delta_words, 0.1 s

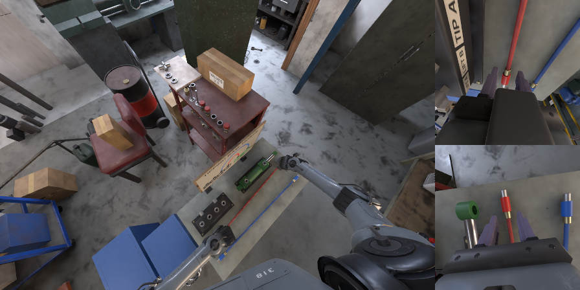R 450 982 316, 28 92 27, 71 0 -71, 40. L 15 984 -116, -12 99 -11, 71 0 -71, 40. Base. Camera 1028, 0 90 43, 100 0 0

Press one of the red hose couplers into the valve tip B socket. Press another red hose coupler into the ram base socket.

R left 1 down 16 near 2 tipaway 0 L down 17 near 1 tipaway 0 B500500500
